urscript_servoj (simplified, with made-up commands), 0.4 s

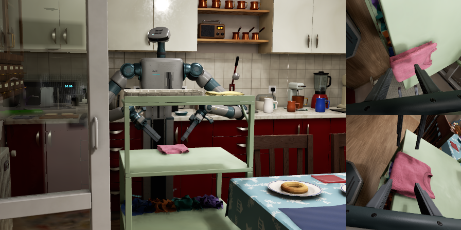R joints 7 41 -32 133 -126 64 -48, 427 -87 865, 27 69 -67, 93 0 37, 62. L joints 20 48 -51 136 45 -59 149, 426 85 865, 29 -63 -72, 93 0 37, 62. Torso joints 765. Base. Camera 2793 -467 1301, -97 20 -12, 20 98 1
right: servoj([0.1245, 0.7186, -0.5651, 2.3261, -2.1918, 1.1115, -0.8338])
right: rq_move(131)
left: servoj([0.3457, 0.8422, -0.8842, 2.3715, 0.7863, -1.0301, 2.6031])
left: rq_move(131)
set_torso([0.765])
set_base([0.000, 0.000, 0.0000])

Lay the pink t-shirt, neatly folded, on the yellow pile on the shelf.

right: servoj([-0.0572, 0.7650, -0.5258, 2.3995, -2.3684, 0.9028, -0.9526])
left: servoj([0.1673, 0.8726, -0.8585, 2.4643, 0.4599, -0.9388, 2.5840])
set_base([0.000, 0.000, 0.0003])
